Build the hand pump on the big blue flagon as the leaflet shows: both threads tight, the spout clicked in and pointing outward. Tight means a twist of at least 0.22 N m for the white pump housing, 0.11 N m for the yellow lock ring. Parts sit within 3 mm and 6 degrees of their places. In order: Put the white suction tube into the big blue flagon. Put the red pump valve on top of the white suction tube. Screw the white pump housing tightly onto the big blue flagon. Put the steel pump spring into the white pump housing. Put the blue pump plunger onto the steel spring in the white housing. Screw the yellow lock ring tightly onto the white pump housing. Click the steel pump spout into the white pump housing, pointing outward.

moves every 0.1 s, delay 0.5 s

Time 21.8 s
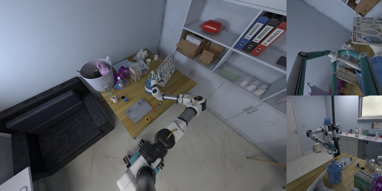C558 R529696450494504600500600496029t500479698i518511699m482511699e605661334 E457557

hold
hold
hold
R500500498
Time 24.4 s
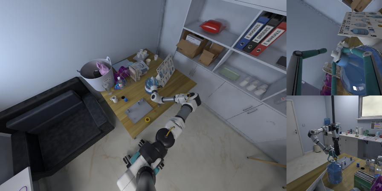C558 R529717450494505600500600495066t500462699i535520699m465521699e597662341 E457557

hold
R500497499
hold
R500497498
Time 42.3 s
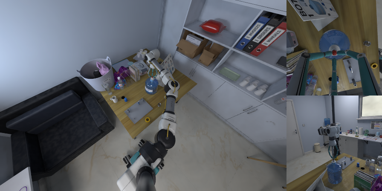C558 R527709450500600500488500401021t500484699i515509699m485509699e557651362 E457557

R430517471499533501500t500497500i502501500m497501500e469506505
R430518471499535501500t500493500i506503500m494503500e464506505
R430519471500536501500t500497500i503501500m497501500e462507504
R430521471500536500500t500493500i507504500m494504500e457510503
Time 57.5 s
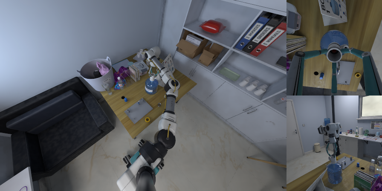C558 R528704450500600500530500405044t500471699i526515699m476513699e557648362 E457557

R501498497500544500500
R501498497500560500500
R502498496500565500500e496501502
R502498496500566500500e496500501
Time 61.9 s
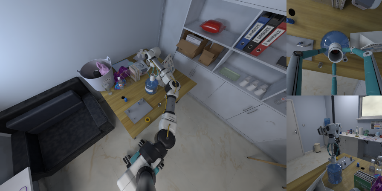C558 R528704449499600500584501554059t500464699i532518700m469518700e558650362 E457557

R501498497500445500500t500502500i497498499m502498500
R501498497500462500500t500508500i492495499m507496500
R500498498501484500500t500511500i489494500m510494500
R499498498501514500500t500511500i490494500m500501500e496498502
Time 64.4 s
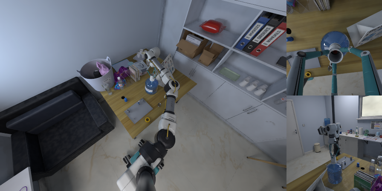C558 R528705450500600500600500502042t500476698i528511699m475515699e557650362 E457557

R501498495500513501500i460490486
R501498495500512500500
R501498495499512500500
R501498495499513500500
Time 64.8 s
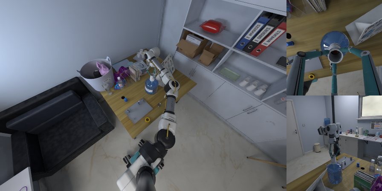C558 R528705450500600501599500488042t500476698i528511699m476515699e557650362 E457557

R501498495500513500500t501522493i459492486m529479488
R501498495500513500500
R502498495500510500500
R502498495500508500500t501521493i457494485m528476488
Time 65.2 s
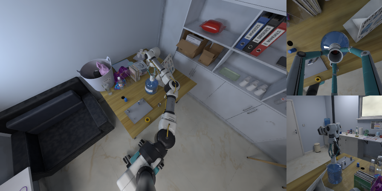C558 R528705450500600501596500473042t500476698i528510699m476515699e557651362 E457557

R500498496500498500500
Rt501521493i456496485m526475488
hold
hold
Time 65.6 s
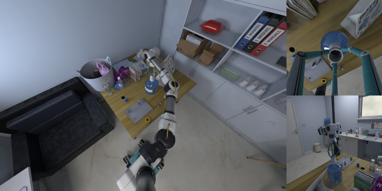C558 R528705450500600501592500460042t500476698i529509699m477517699e557651362 E457557

Rt501521493i456496485m527475488
R500498496500500500500t501521493
Rt501521493
Rt501521493i456497485m527474488
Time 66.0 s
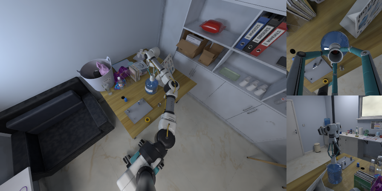C558 R528705450500600501591500460042t500476698i528510699m476516699e556651362 E457557

Rt501521493
Rt501516496i468491490m522482492
Rt500505499i488499498m507493498
Rt500499500i500501500m499500500
R500498496i500501500m499501500
Rt500499500i500502500m498500500
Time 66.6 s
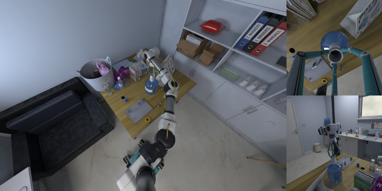C558 R528705450500600501592500460043t500476698i528510699m476516699e556651362 E457557

Rt500498500i500502500m498501500
R500496497t500493500i502505500m495502500
R500488496t500492501i502506500m496501500
R501480494t500494501i501505500m497500500
R505479484501499500500t500497501i499503500
R510485471501497500500i498501500
R518498455500495500500
R522510444499492500500i498499500
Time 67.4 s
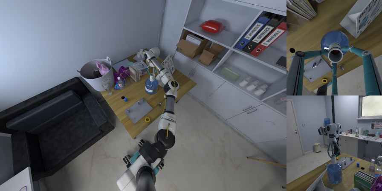C558 R528705450500600500592500460052t500471698i532513700m472518699e556651363 E457557

R524521438499491501500
R523528437499489501500i499500500
R522534438499488501500t500505500i494497499m505497500
R521538441498488500500t500502500i499499500m501499501
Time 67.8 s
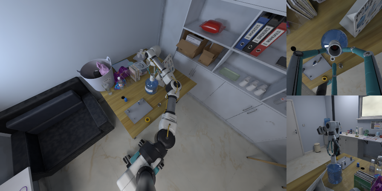C558 R530699446500600501592500461059t500465699i532518700m470518699e563650361 E457557

R520542444498487500500t500503500i496498500m503498500
R519545447498487501500t500499500i502501500m499500500
R518549451499487501500e534499463
R517553454499488501500i502501500e528500466
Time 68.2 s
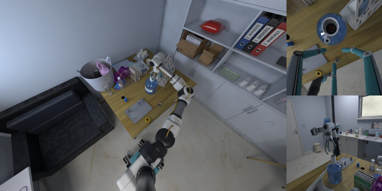C558 R538707424500600502596500473057t500465699i530517700m470518699e591655346 E457557

R515557460499489501500
R513560465499490500500
R510562473500491500500
R507561481500492500500
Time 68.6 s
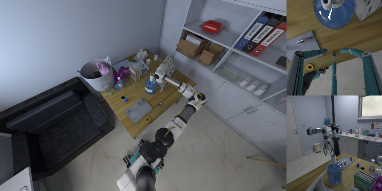C558 R545722405500600501599500488052t500467699i528516699m472516699e606654332 E457557

R504551489
R502537494500497501500
R500520497
R500508498
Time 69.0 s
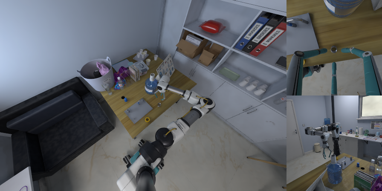C558 R550741393500600500600500500053t500467699i529517699m471516699e611654325 E457557

hold
hold
hold
hold
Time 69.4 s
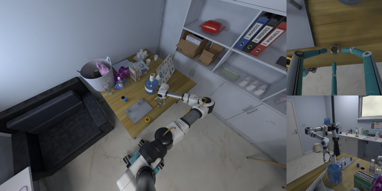C558 R552761388500600500600500508053t500467699i529517699m471516699e611653326 E457557

hold
R499498499
R499498500
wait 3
R500507500500500499500
R500516500
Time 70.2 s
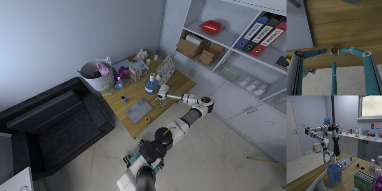C558 R552762388499600500600501508053t500467699i529517699m471516699e611653326 E457557

R500523500
R501522500t500502500i498499500m502499500
R500514499t500508500i493496500m507496500
R500505499501500500500t500512500i490494500m510494500
Rt500511500i490494500m510495500
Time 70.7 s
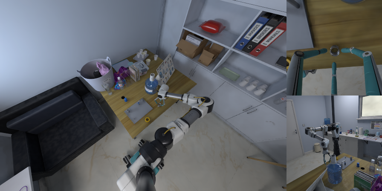C558 R552764389500600500600500508053t500467699i529517699m471516699e610654328 E457557

Rt500503499i496498499m504498499
R500499498t500506498i491495497m509495497
Rt500509497i486492495m513492495
Rt500509497
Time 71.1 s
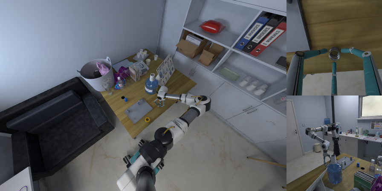C558 R552771389500600499600500508047t500470699i526515699m474515699e608655330 E457557

R500497499i488493496
R500487499
R500474499e506500492
R499456501e509499488
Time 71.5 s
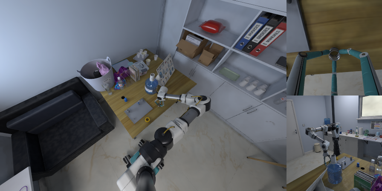C558 R552771389500600500600500508034t500477699i521512699m479512699e608655330 E457557

R497443503e508500489
R496433509
R494430512
R492430518
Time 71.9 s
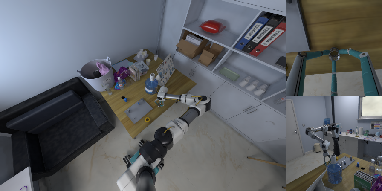C558 R552769389500600500600500508034t500477698i520512699m480511699e609654328 E457557

R491431523
R489434528
R487436532
R485439536
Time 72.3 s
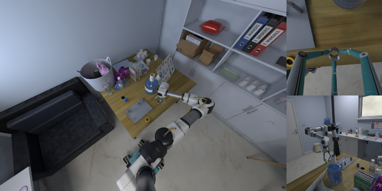C558 R551750392500600501600500508034t500477698i520512699m480511699e611654325 E457557

R483442540
R482446543
R481449546
R480453550
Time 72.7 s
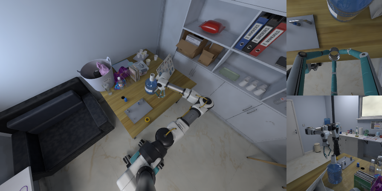C558 R548726401500600500600500508034t500477698i520512699m480511699e607654331 E457557

R479456553
R477462556
R477469557t500508498i488492496m513494496
R478481553
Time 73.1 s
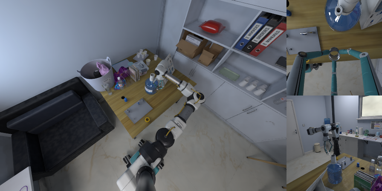C558 R543708413500600500600500508034t500477698i520512699m480511699e597654341 E457557

R482493545e422476521
R489507529
R496513514502500499500
R501512504
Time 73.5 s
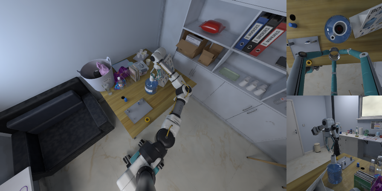C558 R535692432499600499600501508034t500477698i521512699m480511699e576652356 E457557

hold
hold
R499499497
hold
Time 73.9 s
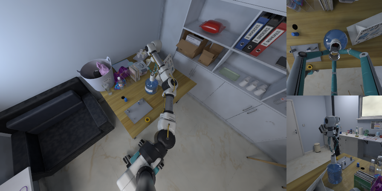C558 R529689450500600499600500508034t500477698i521512699m480511699e550645364 E457557

hold
R500501496
R500503495
R500505495
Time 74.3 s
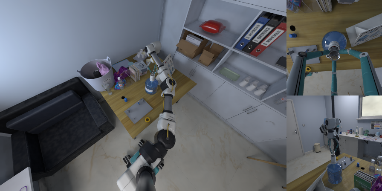C558 R529692451500600499600500508034t500477698i521512699m480511699e550645364 E457557

R500506495
R501506496
R500506496
R500505497
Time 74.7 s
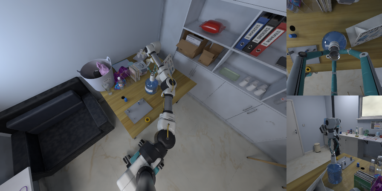C558 R529692451500600500600500508034t500477698i521512699m480511699e551646364 E457557

R499505497
R500505497
R500506497
R500506497
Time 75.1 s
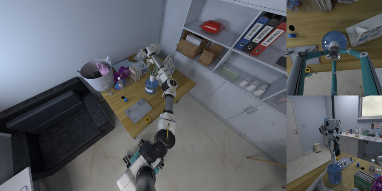C558 R529695450500600500600500508034t500477698i521512699m480511699e552647364 E457557

R500505497
R500505497
R500505497
R500506497
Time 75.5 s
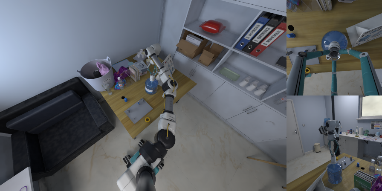C558 R529697450500600500600500508034t500477698i521512699m480511699e553649363 E457557

hold
hold
R500499497
hold
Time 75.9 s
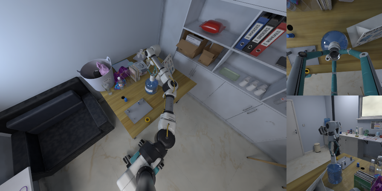C558 R529700450500600500600500508034t500477698i521512699m480511699e554650363 E457557

hold
hold
hold
hold
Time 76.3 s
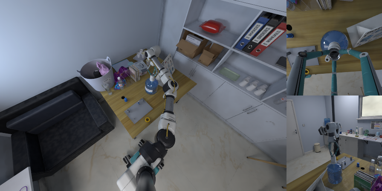C558 R529702450500600500600500508034t500477698i521512699m480511699e555651363 E457557

R500499496
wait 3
Rt500505499i490495497m509495497
Rt500501499i497498499m503499499
Rt500499500i501500500m499500500
R500497497t500499500i501501500m499501500
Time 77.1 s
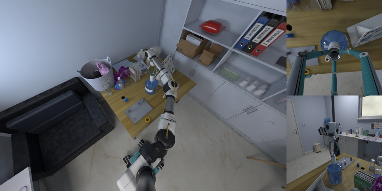C558 R529702450500600500600500508034t500477698i521512699m480511699e555651363 E457557

R499490497t500499500i501501500m498501500
R496482495t500498500i502501500m498501500
R485483490500499500500t500498500i502501500m498501500
R473491483t500498500i502501500m498501500e499500499
R459506477500498500500t500498500i501501500m498501500e503505500
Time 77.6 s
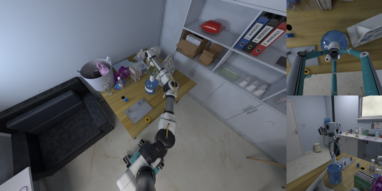C558 R529702450500600500600500508037t500475699i523512699m479512699e555651363 E457557

R449518472500497500500
R442526468500497500500t500498501i500501500
R441530467500497500500i501501500m499501500
R441533467500496501500
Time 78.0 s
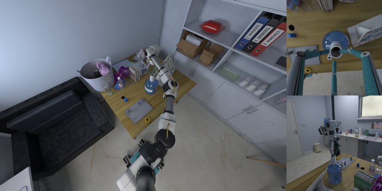C558 R525697448500600500600500509042t500473699i525514699m477513699e555650363 E457557

R443535468500496501500
R443536469500495501500
R443537469500495501500e480514504
R444538469499495501500e476514504
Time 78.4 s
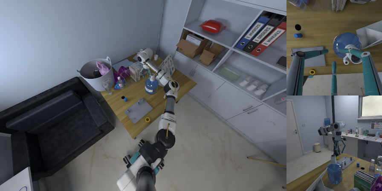C558 R506705438501600500599499512045t500470699i525515699m475514699e557653363 E457557

R444538469499496501500t500499500m499500500e474515503
R445540470500496501500e472517503
R446541471500496500500
R447542471500496500500
